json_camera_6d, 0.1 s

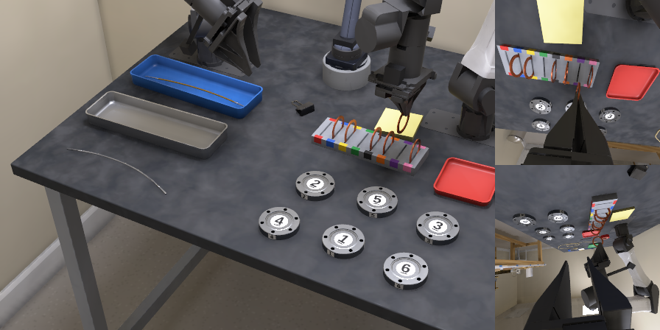R 5 -177 1459, 73 68 2, 48 -54 70, 30. L 282 -98 1448, -5 85 52, 82 33 -46, 1. Camera 957, -5 -78 -63
{"right": {"position": [0.005, -0.177, 1.459], "rotation": [-0.481, 0.503, 0.718, 0.478, -0.536, 0.696], "gripper": 0.030}, "left": {"position": [0.282, -0.098, 1.448], "rotation": [0.567, -0.405, 0.717, 0.822, 0.332, -0.462], "gripper": 0.001}}

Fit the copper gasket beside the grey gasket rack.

{"right": {"position": [0.006, -0.177, 1.459], "rotation": [-0.481, 0.503, 0.718, 0.478, -0.536, 0.696], "gripper": 0.030}, "left": {"position": [0.286, -0.089, 1.455], "rotation": [0.509, -0.430, 0.746, 0.861, 0.281, -0.425], "gripper": 0.000}}
